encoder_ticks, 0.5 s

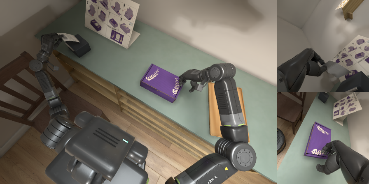R joints 108 31 -77 72 103 -86 -28, 581 -131 967, -6 -20 -98, 30 93 -21, 43, tips 15 17 125, 21 76 126, 4 75 125, -12 76 122, -27 78 110. L joints 17 36 57 88 103 -46 -72, 469 665 969, 94 16 -29, -30 6 -95, 0, tips 16 -41 124, 18 -51 125, 6 -46 63, -10 -43 56, -22 -42 51. Torso joints 173. Base. Camera 158 -49 1602, 37 17 -91, 53 -85 5
3272,2400,1176,2872,3222,1068,1728,43,15,17,125,21,76,126,4,75,125,-12,76,122,-27,78,110,2242,2455,2698,3044,3218,1524,1229,0,16,-41,124,18,-51,125,6,-46,63,-10,-43,56,-22,-42,51,173,0,0,2048

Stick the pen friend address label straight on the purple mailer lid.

3272,2400,1176,2871,3222,1068,1728,43,15,17,125,21,75,125,4,75,125,-12,76,122,-27,78,110,2176,2512,2629,3192,3089,1590,1510,0,19,-53,120,19,-37,120,6,-45,63,-10,-44,55,-21,-42,51,173,0,0,2048
